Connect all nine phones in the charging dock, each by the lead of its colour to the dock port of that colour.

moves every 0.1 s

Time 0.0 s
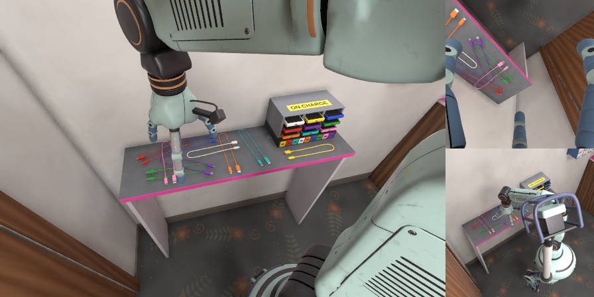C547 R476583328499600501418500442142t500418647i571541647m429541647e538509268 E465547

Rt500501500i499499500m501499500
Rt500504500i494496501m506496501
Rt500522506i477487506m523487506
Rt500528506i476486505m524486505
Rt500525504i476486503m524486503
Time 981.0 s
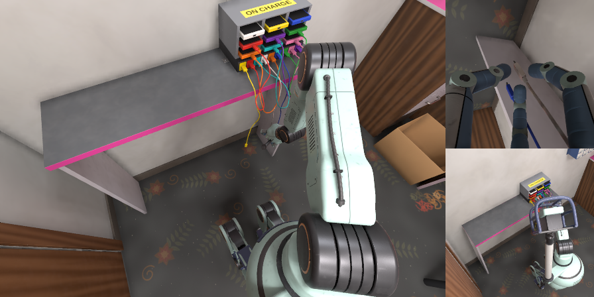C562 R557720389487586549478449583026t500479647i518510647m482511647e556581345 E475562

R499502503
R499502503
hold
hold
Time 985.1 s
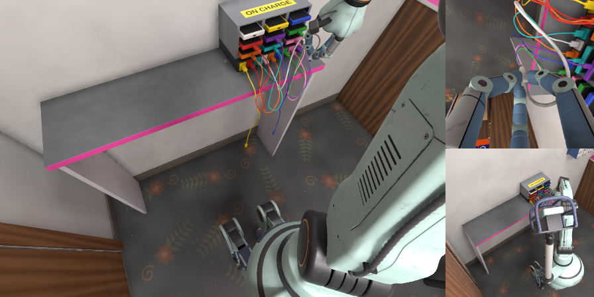C562 R561590372490598518503483598003t500496645i507512647m490506647e544509281 E475562

R498488503496540511500
R497489503495540512500
R497490503495540512500
R497491502495539512500
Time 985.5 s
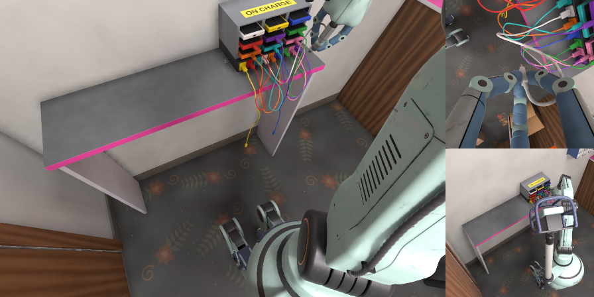C562 R560585373484597519561495579003t500496645i507512647m490506647e544509281 E475562

R497491502494539513500
R498491502493539513500
R497492502492539513500
R497492502491539513500
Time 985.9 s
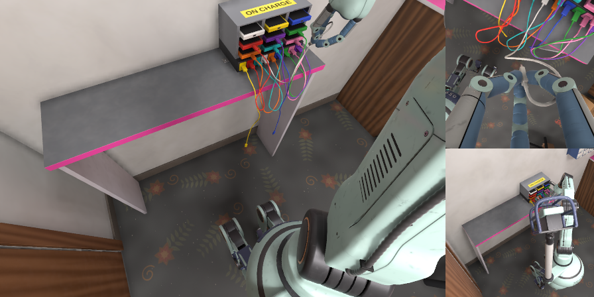C562 R558581374477595521594516531003t500496645i507512647m490506647e545509281 E475562

R497492503490538513500
R497492503490538514500
R496492502489538514500
R496491502488538514500
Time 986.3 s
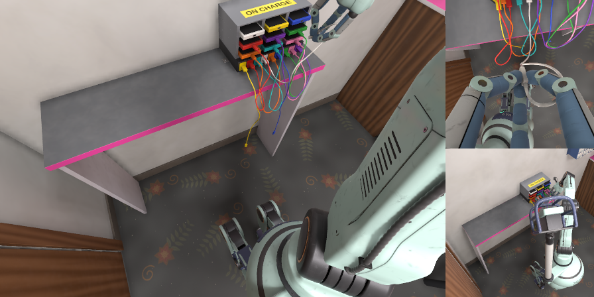C562 R557577375469593522589536472003t500496645i507512647m490506647e546509282 E475562

R495491503488537514500
R495492503487536515500
R493492503485536515500
R491493505484535515500
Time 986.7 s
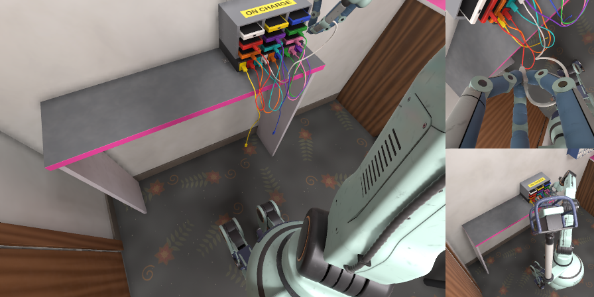C562 R554573377461589522550541424003t500496645i507512647m490506647e546509283 E475562

R489494509485532514500
R488498511488527513500
R488514509500515511500
R488530505514505509500
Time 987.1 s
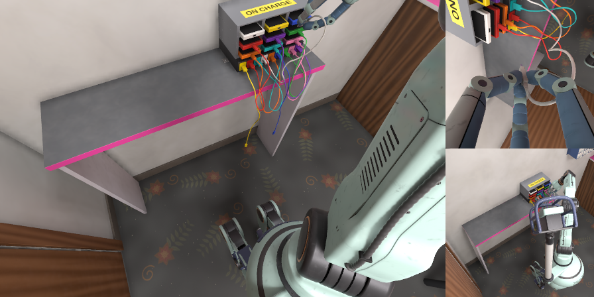C562 R549574381452584526510535407003t500496645i507512647m490506647e547510284 E475562

R486534500522501509500
R483531498526500509500
R482527497526500510500
R481524498525500511500
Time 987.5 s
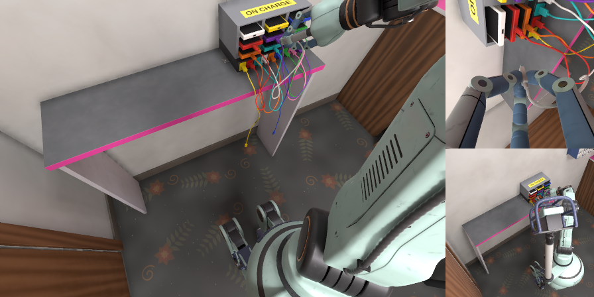C562 R541587382441561553502566425003t500496645i507512647m490506647e545508280 E475562

R482519508524500511500
R483515521525500512500
R485513531523500512500
R485512535519500511500
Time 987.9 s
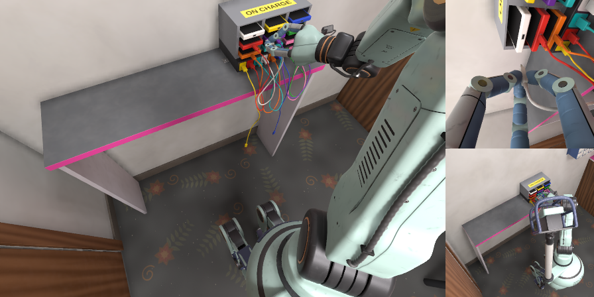C562 R533593390433528569488587453003t500496645i507512647m490506647e549513293 E475562

R487510530512500507500
R489507523
R494503512
R498500504
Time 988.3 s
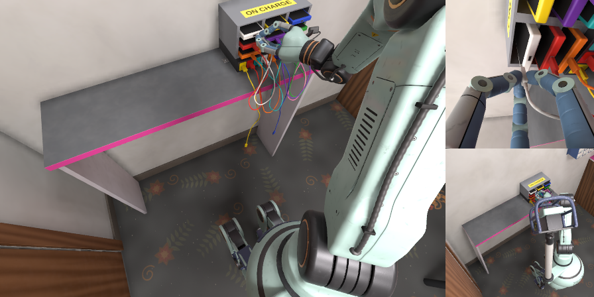C562 R529596400432517571483591462003t500496645i507512647m490506647e551519304 E475562

hold
hold
R502503501499505498500
R504506502499509497500
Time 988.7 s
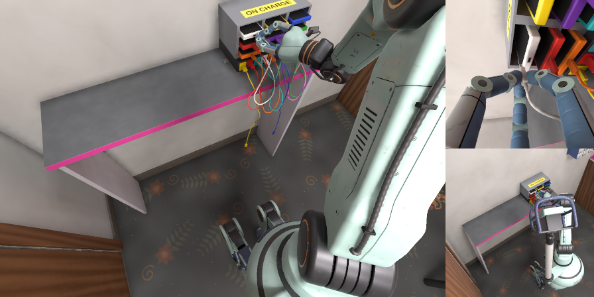C562 R529596400434518573482591462003t500496645i507512647m490506647e550519303 E475562

R502507502499506498500
R500507502
R499505503500501500500
R498502503
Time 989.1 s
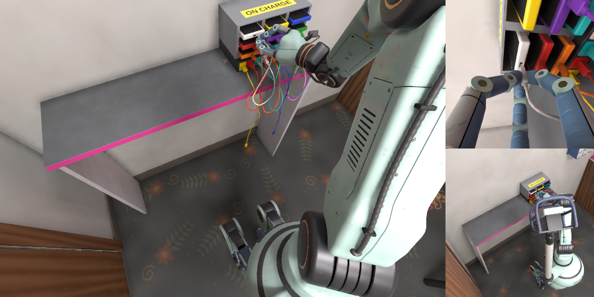C562 R529599401438519576482591462003t500496645i507512647m490506647e549519303 E475562

R497501502
R498501502
R497501502
R496501502
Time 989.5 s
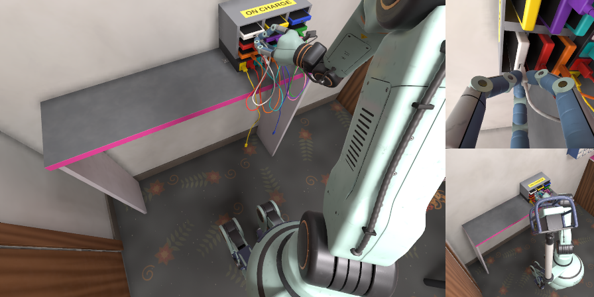C562 R528599402439519577482591462003t500496645i507512647m490506647e549520304 E475562

R496500501
R496500501
R497501501
R497501501
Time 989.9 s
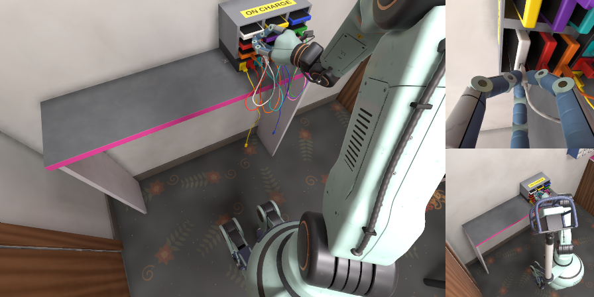C562 R527600403439519577481591462003t500496645i507512647m490506647e549520304 E475562

R497500502
R498500503
hold
R499500502
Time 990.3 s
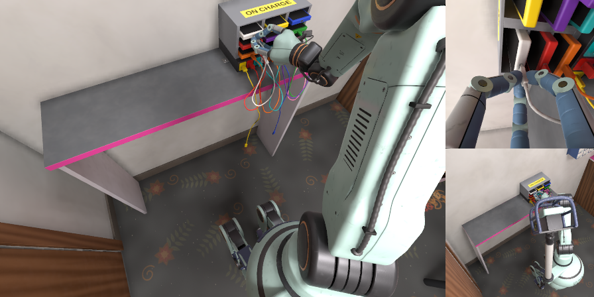C562 R526600403439519577481591462003t500497645i507512647m490506647e548520305 E475562

hold
hold
R499500503
R498500505
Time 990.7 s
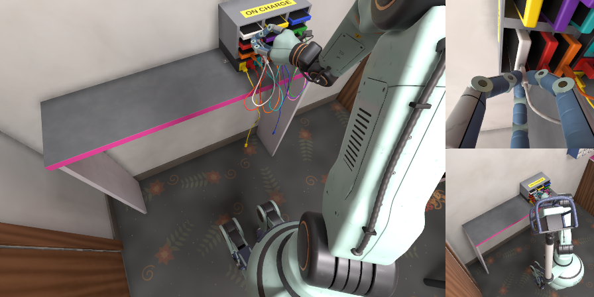C562 R526600404439519577481591462003t500497645i507512647m490506647e548520305 E475562

R497500506
R496499507
R497500507
hold
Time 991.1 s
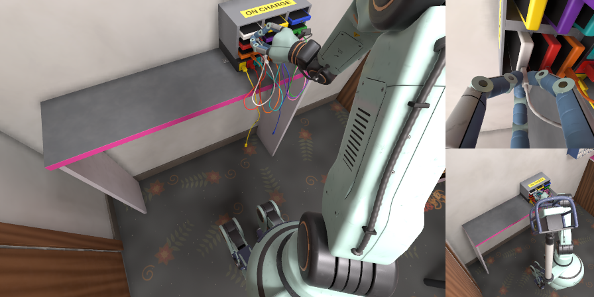C562 R525599405439519577482591462003t500498644i507513647m490507647e548520305 E475562

R498500504
Rm502497499
Rm503496498
R498500502m504494497
R499500499m505493496
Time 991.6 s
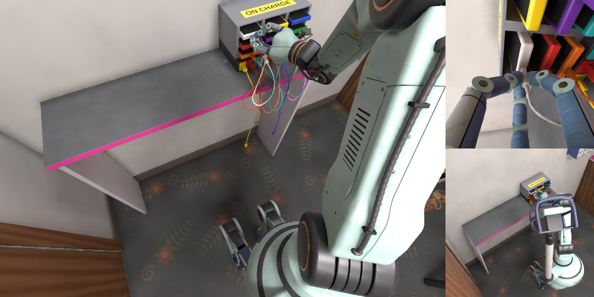C562 R525599405439519577482591462003t500498644i507513647m490506648e548520305 E475562

R500500499m507492494
R500500499m508491493
hold
hold
Rt500503497i498494497m492505500
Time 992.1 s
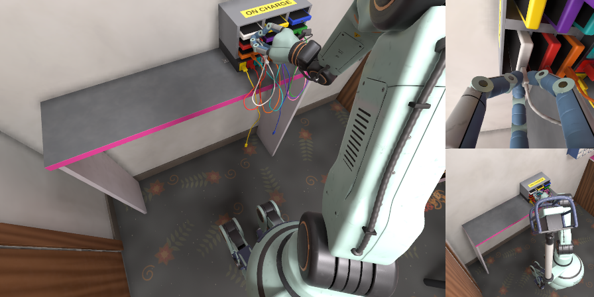C562 R526599404439519577481591462003t500497645i507513647m490504646e548520305 E475562

Rt500488498i510506500m490506499
Rt500488498i510505499m489507500
Rt500487497i510506498m495503501
Rt500490502i506500500m500501501
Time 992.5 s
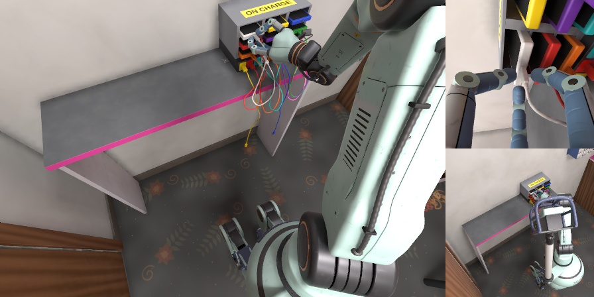C562 R526599404439519577481591462025t500485642i515518646m480510646e548520305 E475562

Rt500494504i502496501
Ri500494501
Ri499495500
Rt500500501i500496500
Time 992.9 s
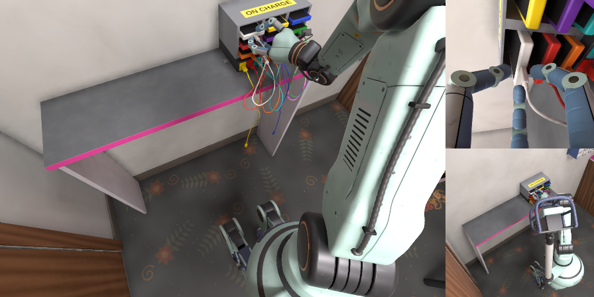C562 R526599404439519577481591462027t500479646i518513646m481510647e548520305 E475562

hold
hold
hold
R505498490
R510494478500500499500
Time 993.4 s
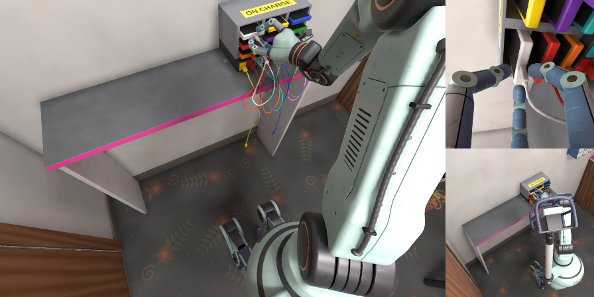C562 R526599402439519577481591462026t500479647i518511647m481510647e548519303 E475562

R515491467500500496500
R518492459499501492500
R521496452497502484500
R523503447496502476500
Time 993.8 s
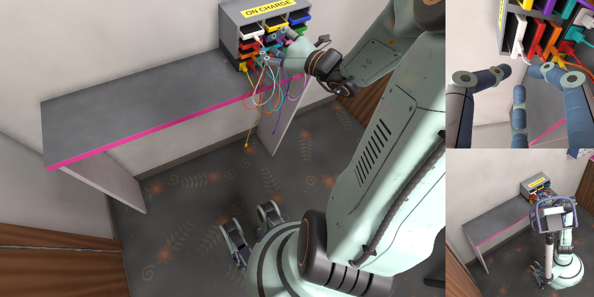C562 R534597385444529578493592461026t500479647i518511647m481510647e547511288 E475562

R521518449493499470500
R516532456491495468500
R511542467489491468500
R506547476488487469500
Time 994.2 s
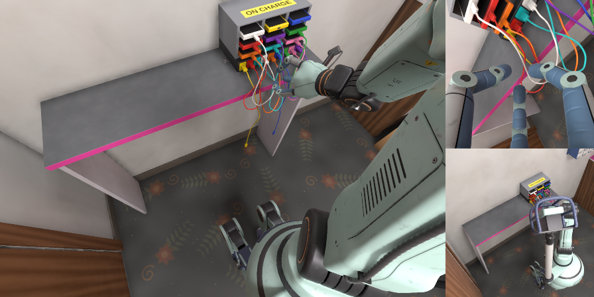C562 R542610366459559570536581453026t500479647i518511647m481510647e542507273 E475562

R503548483488483470500
R500546487489480471500
R498544489490478472500
R497542490491478474500
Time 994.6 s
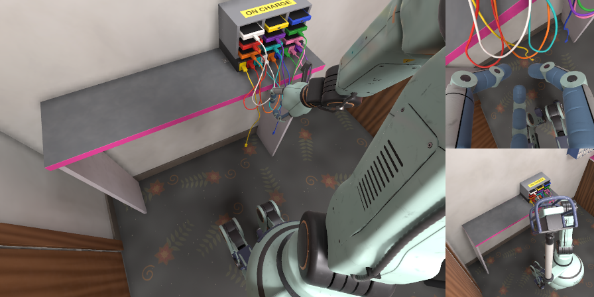C562 R543631359475583549578548460026t500479647i518511647m481510647e543509280 E475562

R495542491492477475500
R493541492493475476500
R492540493494474477500
R491540494494473478500
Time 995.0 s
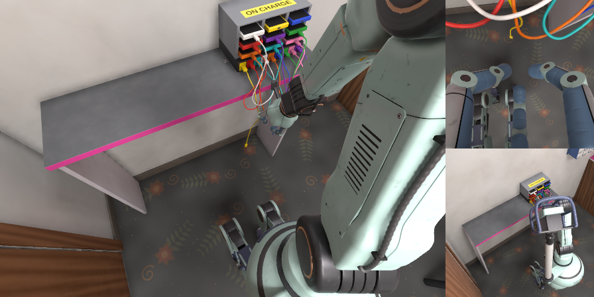C562 R541649356493594534599512490026t500479647i518511647m481510647e541514294 E475562

R489540495495472479500
R487539496496472480500
R486539498497471481500
R484540500497470481500
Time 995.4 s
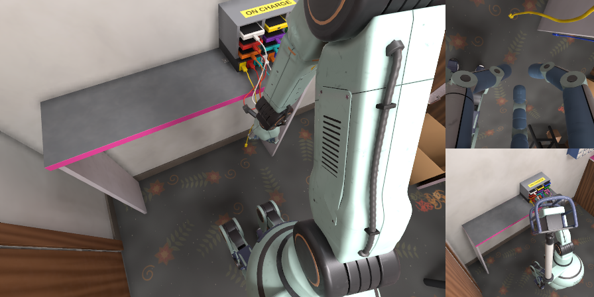C562 R536667354509595528593481532026t500479647i518511647m481510647e532525309 E475562

R481542504499470482500
R479544507501470483500
R478546512502471484500
R478547516503472485500
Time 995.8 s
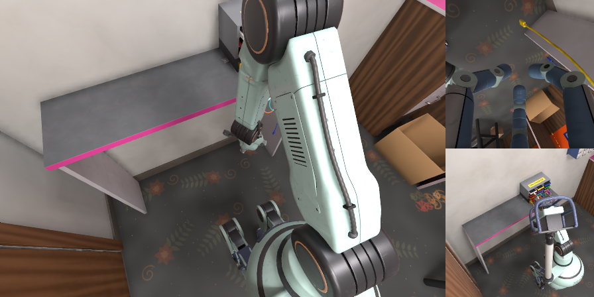C562 R527686357521591536561459568026t500479647i518511647m481510647e518544323 E475562

R487545519504479489500
R497540520503488493500
R503530518502495497500
R506521515
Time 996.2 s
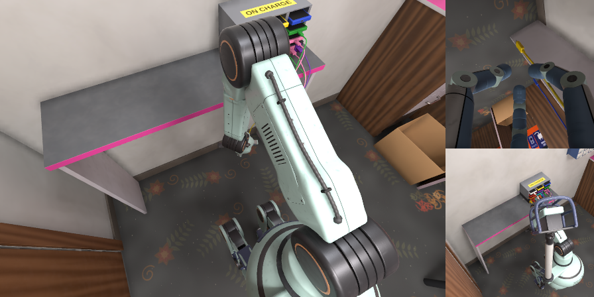C562 R524704366524587544539450577026t500479647i518511647m481510647e512563332 E475562

R505511508
R502503502500500501500
R500500500
hold
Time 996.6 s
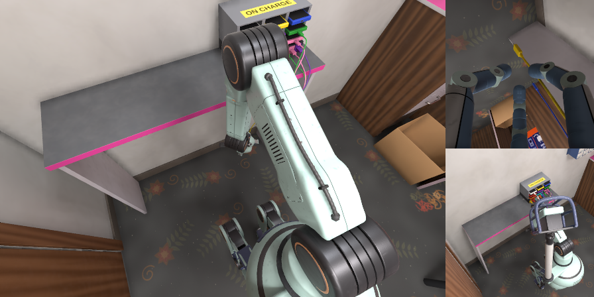C562 R525707368523587544539450577026t500479647i518511647m481510647e513566334 E475562

R500502500
R500511501500501501500
R499521503500503502500
R499525504500503502500
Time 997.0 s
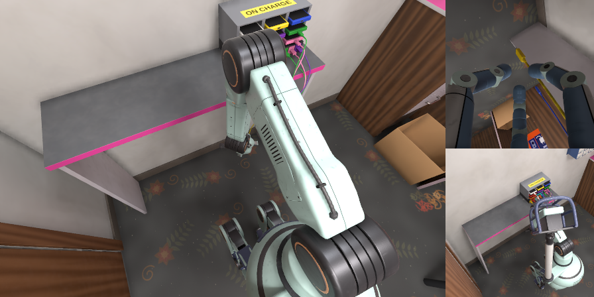C562 R525711369523587544542451576026t500479647i518511647m481510647e513571335 E475562

R500524504500502501500
R503519508500502501500
R506512512
R506508511
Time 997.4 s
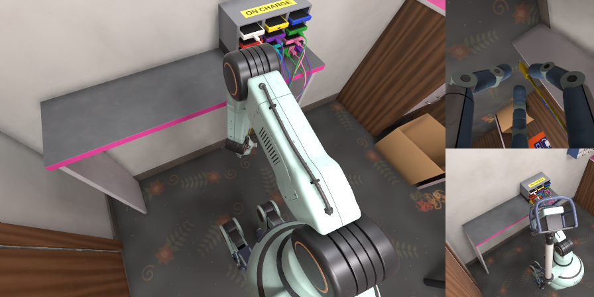C562 R526720372523587543545451575026t500479647i518511647m481510647e514579338 E475562

R505505508
hold
R501501501
hold
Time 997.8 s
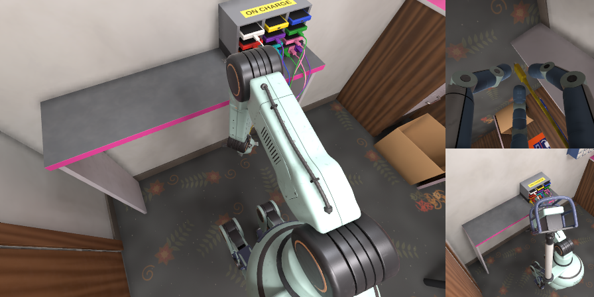C562 R528721374523587543545451575026t500479647i518511647m481510647e515581339 E475562

hold
R501501501
R501501502
R502501502
R502501502
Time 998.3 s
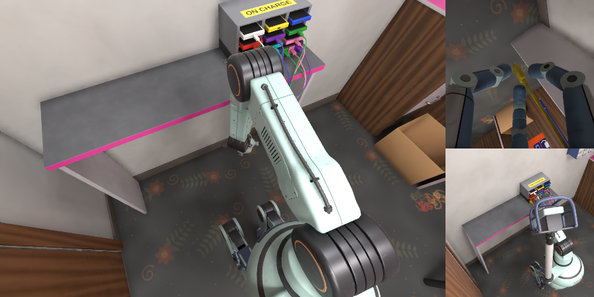C562 R528722375523587543545451575026t500479647i518511647m481510647e516581339 E475562

R501501502
hold
hold
hold
Rt500520496i485492496m510495500
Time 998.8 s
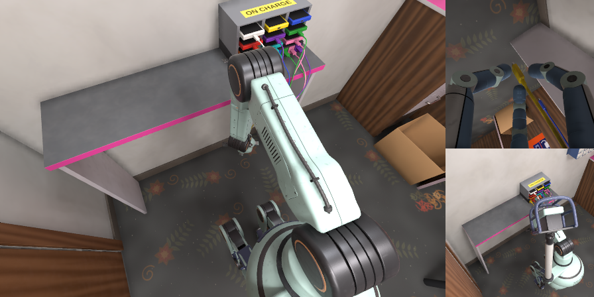C562 R528722375523587543545451575026t500479647i518511647m481510647e516581339 E475562

hold
Ri485492495
Rt500513494i486489493
Rt500518491i486487492
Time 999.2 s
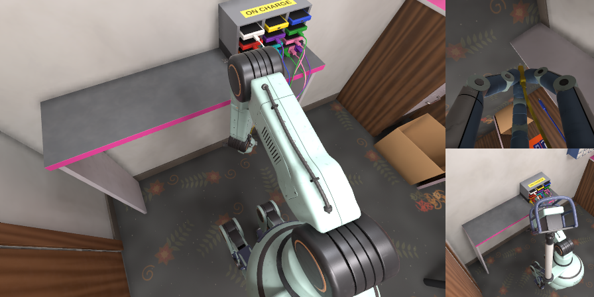C562 R528722375523587543545451575004t500493646i509509646m490506647e516581339 E475562

Rt500518490m503498499
Ri488485491m504497498
Rt500515491m505495498
Rt500514491m506494497
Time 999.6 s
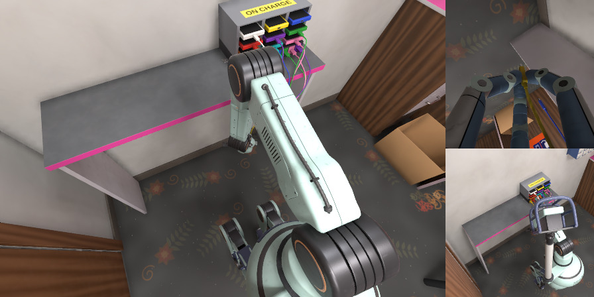C562 R528722375523587543545451575004t500496645i508511647m490506647e516581339 E475562

hold
hold
R505496489
R510490479
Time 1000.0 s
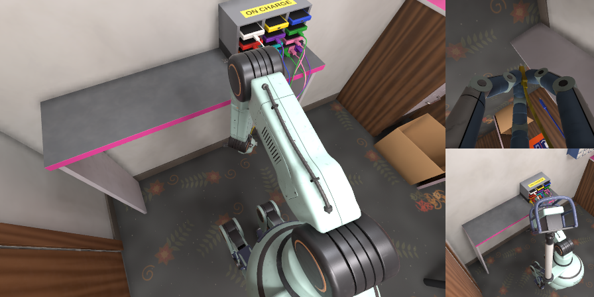C562 R529721373523587543545451575003t500495646i508511647m491506648e516580339 E475562

R512479474497501502500
R513467473493502504500
R512452477491504506500
R510441482490505509500
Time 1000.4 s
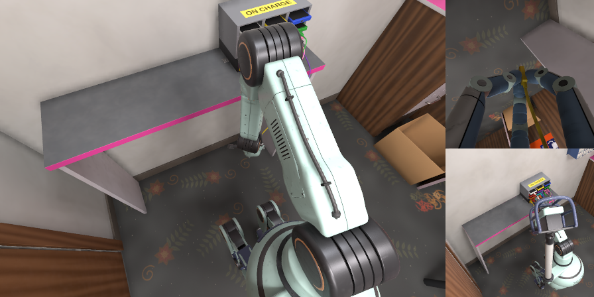C562 R535707362519592535549460577003t500495646i508511647m491506648e522564336 E475562

R507435487490504511500
R505437490492504511500
R504454494494503507500
R502474498496501504500
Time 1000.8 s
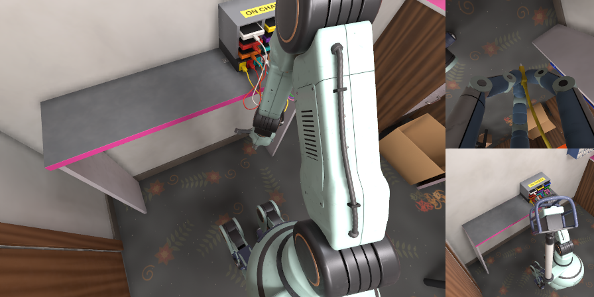C562 R537682358507597524558476578003t500495646i508511647m491506648e532538323 E475562

R500484499498500503500
R501485499498501502500
R502485499499501503500
R500484500499500503500
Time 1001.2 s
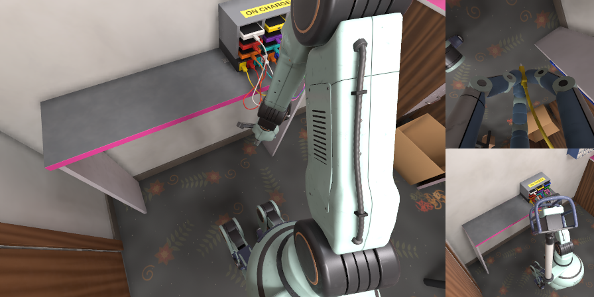C562 R537675357503598522559481578003t500495646i508511647m491506648e535532317 E475562

R500484500498500502500
R501484499498501502500
R502471499497500503500
R501450500496499505500
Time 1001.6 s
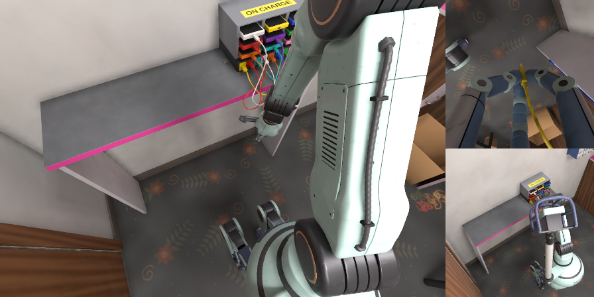C562 R537666356499598519560486579003t500495646i508511647m491506648e537525310 E475562

R501437501496498505500
R500433502496497505500
R500433504497496503500
R499432506498495501500
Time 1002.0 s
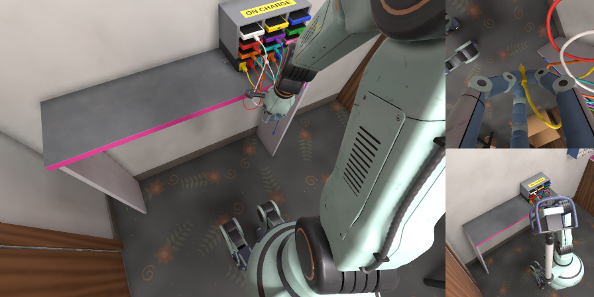C562 R537637357492599514557493582003t500495646i508511647m491506648e540512289 E475562

R499433507499495500500
R499433509500496499500
R498437508501497498500
R498441506502498499500
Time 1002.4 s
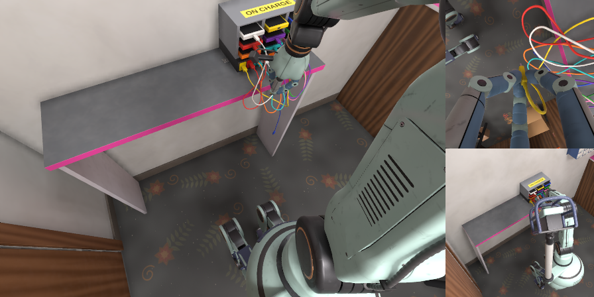C562 R537608360493599514552492585003t500495646i508511647m491506648e541507274 E475562

R499451504502504501500
R500460503501514504500
R501471504500525507500
R502480505498533510500
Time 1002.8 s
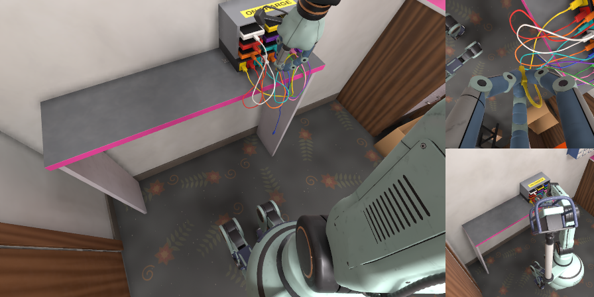C562 R537590361490598517568494573003t500495646i508511647m491506648e540506267 E475562

R502485506497537511500
R502487506497539512500
R502488506496539512500
R502489505495539513500
